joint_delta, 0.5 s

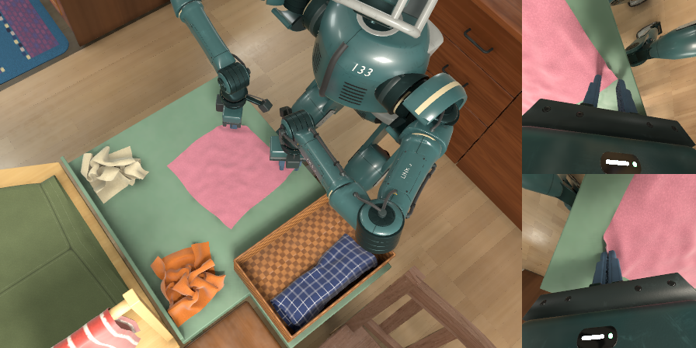R joints 98 43 -108 130 -94 77 -51, 326 -138 13, 0 0 -100, 67 74 0, 2. L joints 99 26 -104 129 90 -77 -26, 289 56 28, -1 -1 -100, -79 61 1, 28. Torso joints 250. Base. Camera 734 437 1212, -28 -31 -91, -79 61 4

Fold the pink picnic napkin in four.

R497500497498495498500498 L487483493483486506503500
